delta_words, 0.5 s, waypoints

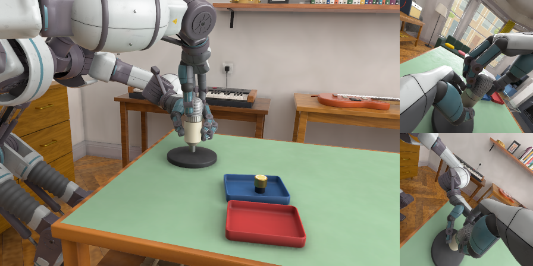R -14 172 815, 1 100 0, 21 0 98, 40, tips 22 28 153, 30 88 155, 6 88 155. L -12 242 820, 2 44 -90, -100 1 -2, 39, tips 23 -29 153, 31 -88 155, 7 -89 154. Camera 323, 1 29 96, 100 -3 0

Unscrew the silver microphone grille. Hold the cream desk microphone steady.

R right 1 ccw 5 tipleft 1 open 2t500499500i500501500m500501500 L left 1 down 6 tipleft 1 close 15t501464488i499527492m499516496
